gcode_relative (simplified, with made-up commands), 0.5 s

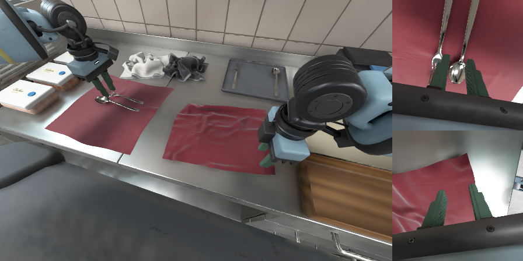R 402 -99 55, 0 1 -100, -99 -14 0, 36. L 496 446 62, 0 0 -100, -100 2 0, 26. Base. Head 17 54. Camera 193 22 393, 56 17 -81, 30 -95 0

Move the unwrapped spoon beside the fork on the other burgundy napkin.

T2 G91 G1 X-5.9 Y-7.4 Z-11.9 A0.0 B-0.1 C0.7 S25.8
